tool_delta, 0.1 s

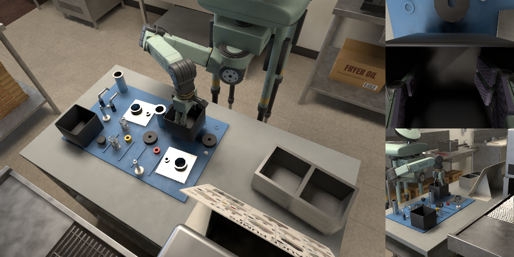R -60 781 608, 0 100 0, -48 0 -88, 78. Base. Camera 1774, -4 81 59, 100 5 0

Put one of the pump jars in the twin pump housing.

R510501491500500500503
